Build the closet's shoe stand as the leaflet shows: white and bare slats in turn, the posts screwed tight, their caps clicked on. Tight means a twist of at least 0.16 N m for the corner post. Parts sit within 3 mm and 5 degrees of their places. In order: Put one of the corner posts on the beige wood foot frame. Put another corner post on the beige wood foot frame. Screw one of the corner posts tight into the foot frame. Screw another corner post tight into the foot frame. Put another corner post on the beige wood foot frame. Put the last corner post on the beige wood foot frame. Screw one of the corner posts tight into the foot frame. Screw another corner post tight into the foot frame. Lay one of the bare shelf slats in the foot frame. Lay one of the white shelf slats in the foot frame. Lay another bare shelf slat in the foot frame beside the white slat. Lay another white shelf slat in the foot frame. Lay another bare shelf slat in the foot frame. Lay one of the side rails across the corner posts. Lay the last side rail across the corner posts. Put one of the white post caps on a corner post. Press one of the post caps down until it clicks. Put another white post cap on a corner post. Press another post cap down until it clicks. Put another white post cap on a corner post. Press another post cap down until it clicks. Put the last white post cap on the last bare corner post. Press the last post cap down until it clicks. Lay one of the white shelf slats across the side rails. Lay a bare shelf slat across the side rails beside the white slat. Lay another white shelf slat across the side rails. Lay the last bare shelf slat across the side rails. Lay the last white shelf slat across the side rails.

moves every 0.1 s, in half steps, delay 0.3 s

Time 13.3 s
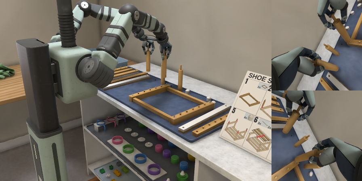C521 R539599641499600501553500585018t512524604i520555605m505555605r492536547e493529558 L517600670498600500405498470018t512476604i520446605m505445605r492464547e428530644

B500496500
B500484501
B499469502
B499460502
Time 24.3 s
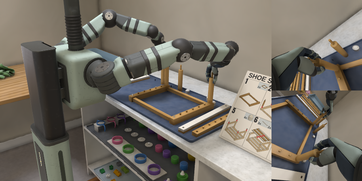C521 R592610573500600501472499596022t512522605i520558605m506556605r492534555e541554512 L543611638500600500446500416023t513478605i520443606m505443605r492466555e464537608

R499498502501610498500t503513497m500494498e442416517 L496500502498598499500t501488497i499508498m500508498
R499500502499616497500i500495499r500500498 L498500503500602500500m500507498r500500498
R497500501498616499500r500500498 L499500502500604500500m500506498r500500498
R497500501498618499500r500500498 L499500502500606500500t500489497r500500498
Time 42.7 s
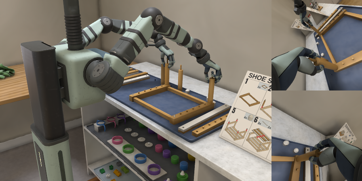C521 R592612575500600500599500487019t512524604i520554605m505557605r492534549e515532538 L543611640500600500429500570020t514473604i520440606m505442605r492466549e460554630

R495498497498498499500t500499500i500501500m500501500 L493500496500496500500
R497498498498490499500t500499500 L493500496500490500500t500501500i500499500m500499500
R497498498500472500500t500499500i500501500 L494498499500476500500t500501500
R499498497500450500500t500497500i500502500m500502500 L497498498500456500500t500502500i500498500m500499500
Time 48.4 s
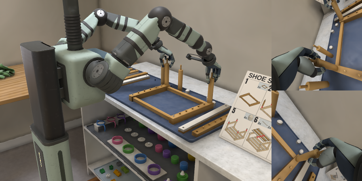C521 R592611575500600500559500581029t513518604i520560605m506561605r492534554e528532515 L543611640500600499402499480029t513481604i520440606m505440605r492466553e453537625

R497500494500416500500e551616504 L498498496500426500500
R497500494499444502500t500502500i500498500m500498500 L497500498500450500500t500498500i500504500m500503500
R495498497t500504500i500496500m500495500 L496500500500478500500t500496500i500506500m500505500
Rt500504500 Li500506500m500505500
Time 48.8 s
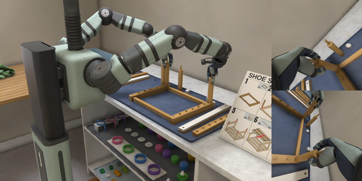C521 R592611575500600500481500598029t513518604i520560605m506561605r492534555e541553513 L543611639500600500440500420029t513481604i520440606m505440605r492466555e465539611

R491496499501506498500t500504500i500501500m500495500 L494498499500504500500t499497501i500504500m500500499
R494498499501516498500t500504500m500501500 L495498497500516500500t499501500i500502499m500501499
R494498499500536500500t500501500i500499500m500499500 L497498498500534500500t500496499i499504499m500504499
R495498501500560500500t500504499i499496500m499496499r500500499 L496498500500554500500t501492497i499507498m500507498r500500498
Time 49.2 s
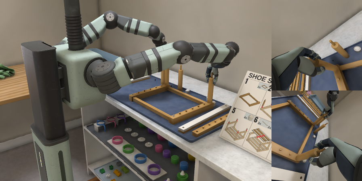C521 R592611575500600500466500594023t513522604i520558605m506557605r492534555e542557513 L543611639500600500453500412022t513478604i520444606m505443606r492466555e467540608

R494496503500586500500t501508497i499494499m499493497r500500497 L495498501500578500500t501488497i499508498m500508498e451492569
R495496501500604500500t502512497i499494499m499494498 L495498501498594499500r500500497
R496496500498614499500t503513497i500494499m500494498 L496498502498602499500t500490497
R496496500498616499500t503512497m500495499r500500498 L496498502500604500500m500506498r500500498
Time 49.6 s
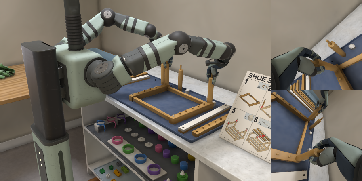C521 R592611575499600500500500600021t512523604i520558605m505556605r492534555e535541513 L543611639499600501428500431020t513477604i520445605m505444605r492466554e458537618

R497496501499618497500r500500498 L499498502500606500500t500488497r500500498
R496496502499616497500r500500498 L498498503500604500500r500500498
R496496502499614497500 L496498502500602500500r500500498
R496496502500608500500t503511497i498493498m500495498r500500498 L497500501500596500500r500500498
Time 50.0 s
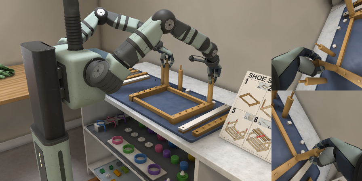C521 R592611574499600500575501566019t512524604i521557605m505555605r492534552e522527522 L543611639499600500400499501019t513477604i520446605m505445605r492466552e452541629

R496498502500590500500 L497500501500580500500
R496498502501562498500t502508498i499495499m500497499 L496500500500556500500t499492498i499504499m500504499
R496498500500530500500t500502500i500499500m500499500r500500501 L495498497500526500500t500498500i500501500m500501500
Rt499500500i501500500m500501500 Lt500501500i500500499m500499500r500500501
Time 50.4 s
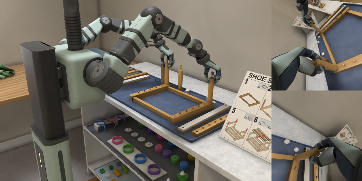C521 R591611574500600500600500490019t512524604i520557605m505554605r492534549e515532538 L543611640500600500427500568019t514477604i520446605m505445605r492466549e461556630

R496496500498496499500t500499500i500501500m500501500 L496500495499496502500i500500499
R496498500498488499500i500501500m500501500 L495500497499488502500t499501500i500499500
R498498499500472500500t500499500i500501500m500501500 L495498497500470500500t500501500m500499500
R498498499502452501500t500497500i500503500m500503500 L497498498500452500500t500503500i500496501m500496500
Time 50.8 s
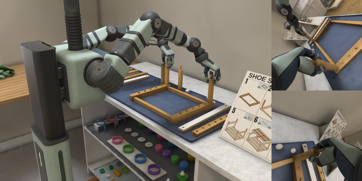C521 R591612574500600500596500471021t512523605i521558606m505555605r492534550e514534541 L543611640500600500440500580022t514478604i521445605m505443606r492466549e464561629

R498498496500432500500m500504500 L497496498500430500500i500497500
R500498496500414500500i500501500 L498496496500412500500i500497500r500500501
R499500497502406501500 L498496496500402500500t499501500r500500503e470446492
R499500497502402501500t500499500r500500503 L499498495501398498500i499499500r500500504
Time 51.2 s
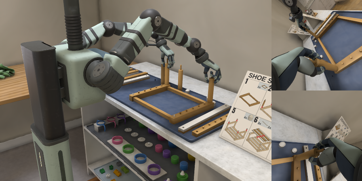C521 R591611575500600500600500498026t512521604i521561606m505558605r492534550e516529534 L543612640500600500420500560027t514480604i521442606m505441605r492466550e456549631

R501500498500398500500 L499500497503396499500r500500504
R501498498500398500500i499499500 L501498498502396501500m500501500
R499500497501398503500r500500501 L499498497500396500500
R498500499501398503500r500500502 L499498495501398498500
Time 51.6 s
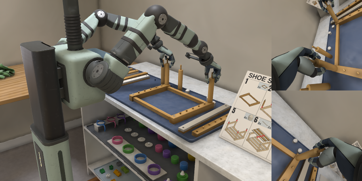C521 R591611575500600500577500564028t512520604i521561606m505560605r492534552e524528519 L543611640500600500401500490030t513482604i520440606m505439605r492466553e452538626

R497500498500398500500t501499500 L500500496501416498500
R497500498500402500500e561620494 L498500496500438500500
R497500498500418500500r500500501 L496500500500464500500
R495498497500440500500e526602527
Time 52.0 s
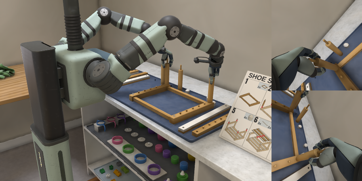C521 R592611575500600500501500600028t512519604i520560606m505560605r492534554e537543513 L543611639500600500440501420030t513482604i520440606m505439606r492466555e463538612

R490498497499466502500 Lm500501499
R489496498499488502500
hold
hold
